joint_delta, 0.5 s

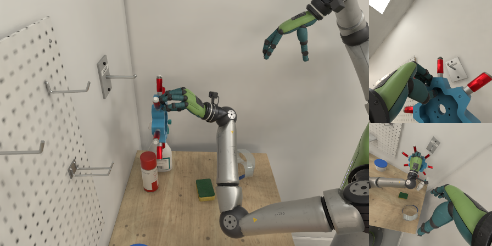R joints 140 21 -75 85 109 -98 49, 391 0 579, 0 0 -100, 91 42 0, 96, tips 15 -12 123, 21 106 124, 4 106 125, -13 107 122, -28 104 102. L joints 58 23 -37 101 -55 -83 64, 662 291 453, 77 61 -19, 1 -30 -95, 16, tips 14 -25 124, 21 -54 125, 5 -58 125, -12 -69 121, -28 -60 110. Camera 131 860 888, 51 -66 -55, -79 -61 -1

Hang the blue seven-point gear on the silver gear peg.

R500501500501500500500500 L531483506479509507480485t499465486i499512495m500506497r500504499l501504499
